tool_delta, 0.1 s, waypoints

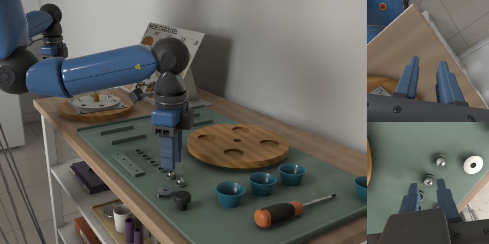R -25 377 815, 0 100 0, -34 0 -94, 28. L -453 357 1454, -1 100 0, 27 0 96, 29. Base. Camera 429, 0 34 94, 100 0 0

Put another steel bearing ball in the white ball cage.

R499500519500500499500 L500500499 B501500500
